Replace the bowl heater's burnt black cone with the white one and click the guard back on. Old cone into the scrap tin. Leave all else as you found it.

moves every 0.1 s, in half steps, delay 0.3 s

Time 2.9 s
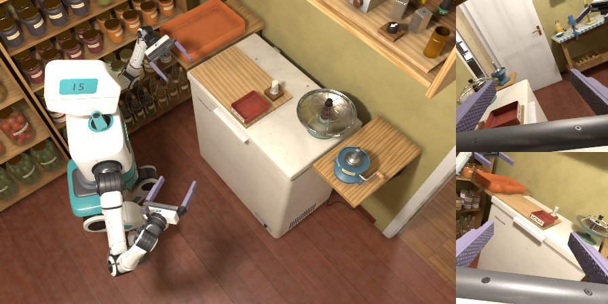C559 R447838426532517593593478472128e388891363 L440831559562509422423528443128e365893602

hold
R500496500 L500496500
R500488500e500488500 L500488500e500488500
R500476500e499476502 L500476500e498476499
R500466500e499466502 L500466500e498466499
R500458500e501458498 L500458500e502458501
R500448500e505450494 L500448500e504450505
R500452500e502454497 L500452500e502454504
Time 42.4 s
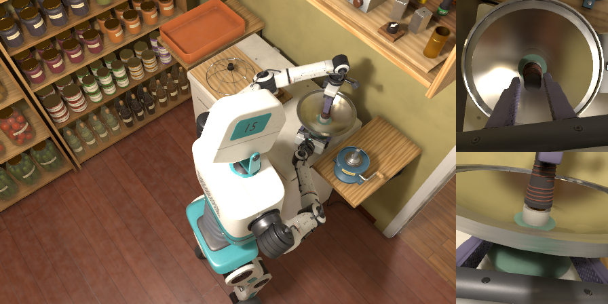C559 R603886525550521584586499449110e571856395 L604859526500600500435500424040e531808518

L499502502500614500500e499502502
L499502502500608500460
L502502501499568502500
hold
hold
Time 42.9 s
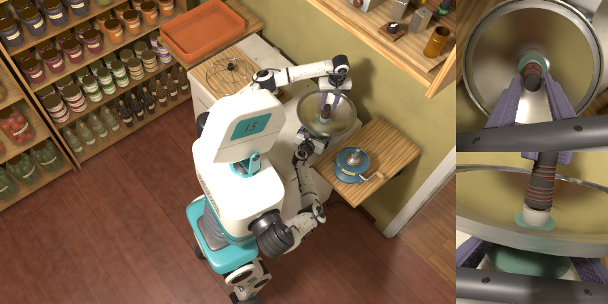C559 R603886525550521584586499449110e571856395 L604859526501600500402500521040e530807518

L500502503500500500500
hold
L503502500500492497500
L503502500501450498500
L503500500500408500500
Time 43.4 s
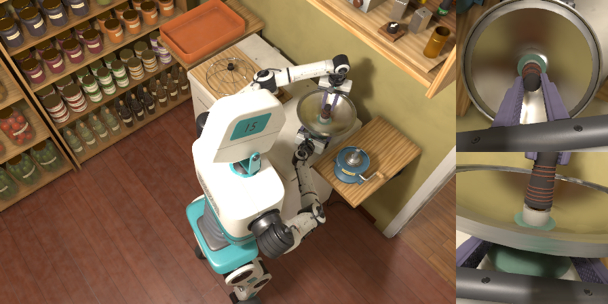C559 R603886525550521584586499449110e571856395 L603859526499600500405499531029e531807517

L503500500498390499500
L503500500498384499500
L504500501500384500500
L504500501500384500500
L504500501500384500500
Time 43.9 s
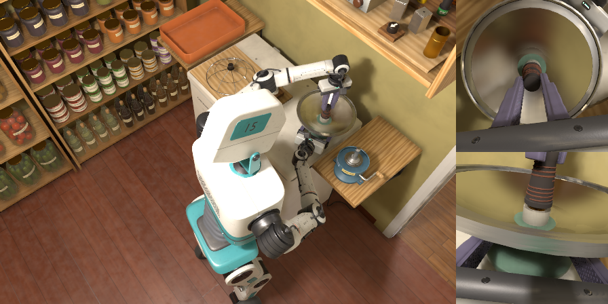C559 R603886525550521584586499449110e571856395 L603859526500600500412500453029e531808518

L504500501500384500500e501510496
L504500501500386500500
L504502501500386500500
L504502501500384500500
L504500501500384500500
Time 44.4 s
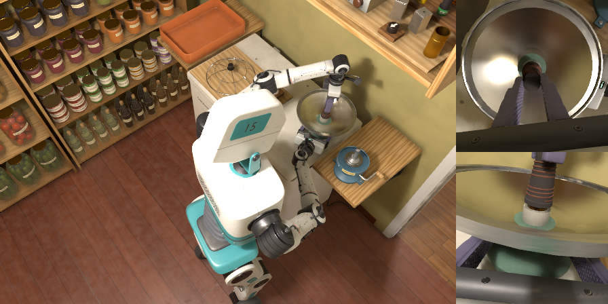C559 R603886525550521584586499449110e571856395 L603858526499600500501500400029e532809517

L503502502500384500500
L503502502500384500500e501514496
L503502502500384500500
L503502502502384501500
L503502502502384501500
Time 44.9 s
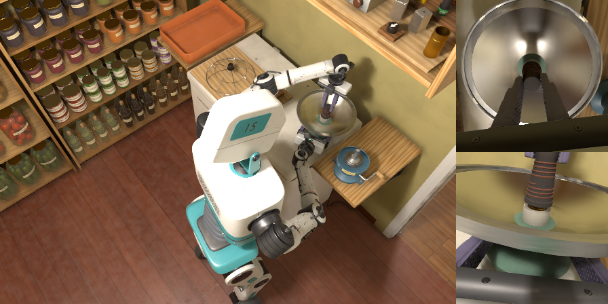C559 R603886525550521584586499449110e571856395 L603858526500600499590500456029e532811516

L503502502502384501500
L503502502500384503500
L503502502499386502500
L503502502499386502500
L502502501499392502511e508512489
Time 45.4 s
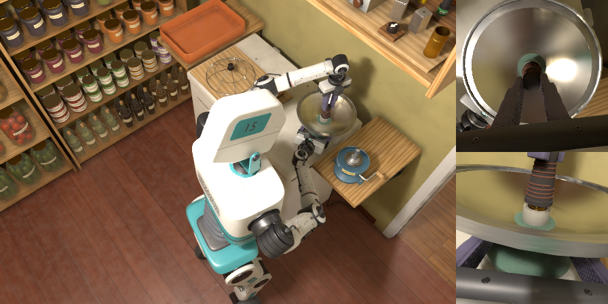C559 R603886525550521584586499449110e571856395 L604858526500600500580500560029e533813515

L502502501499432502500
L502502501499476502500
hold
hold
hold
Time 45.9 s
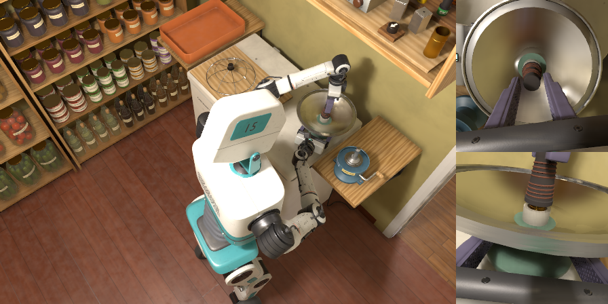C559 R603886525550521584586499449110e571856395 L604858526500600500519500598040e534815513

L502502501498550499500
L502502501498598499500
L500500503501614498500
L502500501501614498500
L502502501500616500500
L502504501500616500500
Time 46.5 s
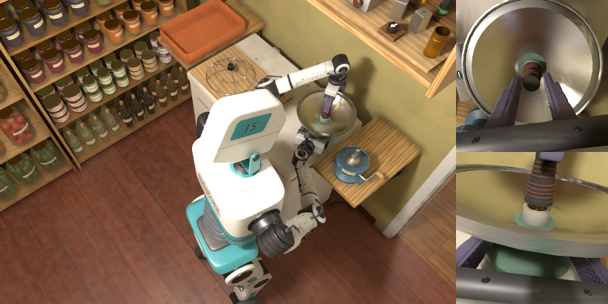C559 R603886525550521584586499449110e571856395 L604858526500600500561500579040e533814514

L502502501498616499500
L502500501500616500500
L500502503500614500500
L502502501498614499500
L502502501498616499500
